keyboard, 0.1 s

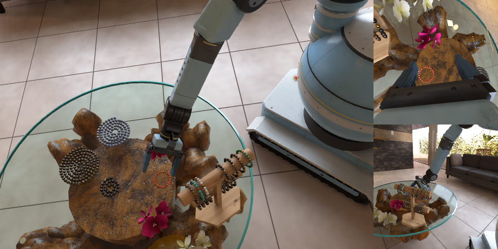R -195 991 483, -36 71 -60, -87 -49 -6, 94. Camera 1127, -8 83 56, 100 10 0

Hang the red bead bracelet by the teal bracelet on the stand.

> a1 f5 w6 k2 e2 l2
